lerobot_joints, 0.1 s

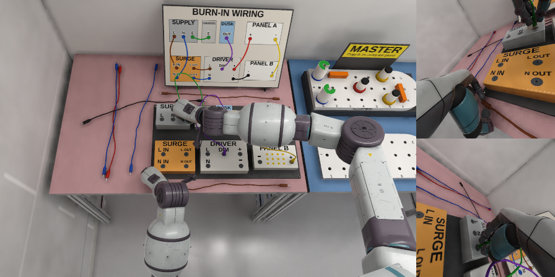R joints 85 27 -95 90 31 -47 43, 802 42 82, 31 -11 -95, 76 63 18, 0, tips 20 47 153, 35 68 156, 9 63 154. L joints 15 12 -14 119 -14 -94 43, 575 213 -3, -1 1 -100, -85 -52 0, 14, tips 24 -34 133, 26 -82 135, 8 -55 93. Torso joints 552. Base. Camera 216 198 1201, 38 -18 -91, -28 -96 7
{"right_j1.pos": 85.0, "right_j2.pos": 27.1, "right_j3.pos": -94.7, "right_j4.pos": 89.7, "right_j5.pos": 31.5, "right_j6.pos": -46.7, "right_j7.pos": 43.1, "right_grip.pos": 0, "right_thumb_x.pos": 20.0, "right_thumb_y.pos": 47.4, "right_thumb_z.pos": 153.0, "right_index_x.pos": 35.1, "right_index_y.pos": 68.3, "right_index_z.pos": 155.7, "right_middle_x.pos": 9.0, "right_middle_y.pos": 62.7, "right_middle_z.pos": 153.8, "left_j1.pos": 14.9, "left_j2.pos": 11.8, "left_j3.pos": -14.0, "left_j4.pos": 118.9, "left_j5.pos": -14.4, "left_j6.pos": -94.3, "left_j7.pos": 43.2, "left_grip.pos": 12, "left_thumb_x.pos": 24.4, "left_thumb_y.pos": -33.7, "left_thumb_z.pos": 133.0, "left_index_x.pos": 26.0, "left_index_y.pos": -82.1, "left_index_z.pos": 134.9, "left_middle_x.pos": 8.0, "left_middle_y.pos": -54.6, "left_middle_z.pos": 93.1, "t1.pos": 551.9, "forward.pos": 0.0, "left.pos": 0.0, "turn_left.pos": 0.0}

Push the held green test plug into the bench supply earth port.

{"right_j1.pos": 84.9, "right_j2.pos": 27.0, "right_j3.pos": -94.7, "right_j4.pos": 89.5, "right_j5.pos": 31.4, "right_j6.pos": -46.6, "right_j7.pos": 43.0, "right_grip.pos": 0, "right_thumb_x.pos": 23.0, "right_thumb_y.pos": 61.9, "right_thumb_z.pos": 148.1, "right_index_x.pos": 32.1, "right_index_y.pos": 57.8, "right_index_z.pos": 152.2, "right_middle_x.pos": 8.0, "right_middle_y.pos": 57.7, "right_middle_z.pos": 151.3, "left_j1.pos": 14.9, "left_j2.pos": 11.8, "left_j3.pos": -13.9, "left_j4.pos": 118.9, "left_j5.pos": -14.4, "left_j6.pos": -94.3, "left_j7.pos": 43.2, "left_grip.pos": 12, "left_thumb_x.pos": 24.4, "left_thumb_y.pos": -33.4, "left_thumb_z.pos": 133.1, "left_index_x.pos": 25.9, "left_index_y.pos": -82.5, "left_index_z.pos": 135.2, "left_middle_x.pos": 8.0, "left_middle_y.pos": -54.6, "left_middle_z.pos": 93.2, "t1.pos": 551.7, "forward.pos": 0.1, "left.pos": -0.1, "turn_left.pos": 0.0}
